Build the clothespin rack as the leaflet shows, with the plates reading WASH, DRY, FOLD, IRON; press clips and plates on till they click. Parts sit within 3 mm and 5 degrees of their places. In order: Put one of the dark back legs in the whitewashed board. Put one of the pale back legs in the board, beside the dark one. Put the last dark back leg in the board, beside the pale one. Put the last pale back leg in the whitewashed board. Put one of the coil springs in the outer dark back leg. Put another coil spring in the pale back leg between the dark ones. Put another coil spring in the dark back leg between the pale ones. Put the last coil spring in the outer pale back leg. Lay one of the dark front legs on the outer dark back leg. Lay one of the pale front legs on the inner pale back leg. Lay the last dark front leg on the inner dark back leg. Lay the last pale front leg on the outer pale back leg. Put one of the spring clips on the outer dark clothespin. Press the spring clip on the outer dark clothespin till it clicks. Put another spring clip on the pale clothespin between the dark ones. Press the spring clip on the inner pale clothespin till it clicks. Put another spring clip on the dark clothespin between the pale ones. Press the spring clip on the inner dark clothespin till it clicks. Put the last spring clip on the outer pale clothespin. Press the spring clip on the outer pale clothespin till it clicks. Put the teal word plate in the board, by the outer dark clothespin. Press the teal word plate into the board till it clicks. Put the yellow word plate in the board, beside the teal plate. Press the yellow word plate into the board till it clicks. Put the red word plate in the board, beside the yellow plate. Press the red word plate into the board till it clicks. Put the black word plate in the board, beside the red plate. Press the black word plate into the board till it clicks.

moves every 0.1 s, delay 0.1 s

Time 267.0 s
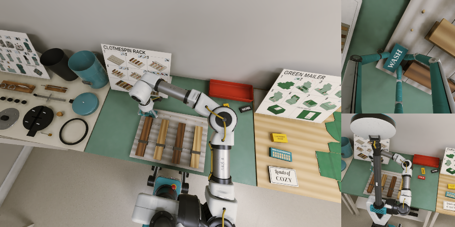C569 R467696324501600503480504402035t500469700i516513698m484513698e549620287

R499506499
R499506499
hold
R499499499i497492498m503492499
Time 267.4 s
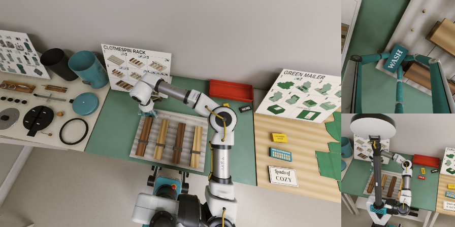C569 R467697325501600504480504402034t500470699i514513697m485514697e549621288

R499498499
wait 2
Ri497491498m502491498
hold
Rt500507499i499495499m501495499
Rt500501500i500501500m500500501
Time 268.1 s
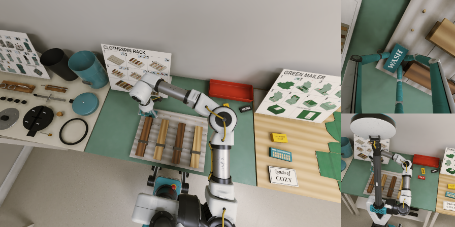C569 R467697324501600504480504402035t500469700i514514697m485514698e549621288

Rt500499500i501501500m499501500
Rt500499500i502501500m498501500
Rt500498500
Rt500498500i503501500m497501500
Rt500492500i513505501m488505501
Rt500494500i514504502m487504502
Rt500497500m489502502
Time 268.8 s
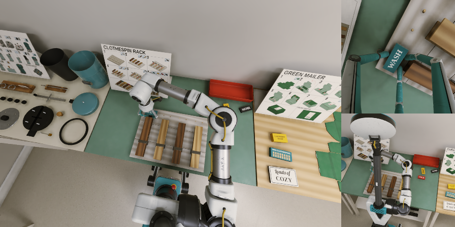C569 R467697324501600503480504402046t500464700i520516698m480516698e549621288

Rt500502500i505500501m492501501
Ri503500500m493501501
Rm493501501
R499500499i503500500
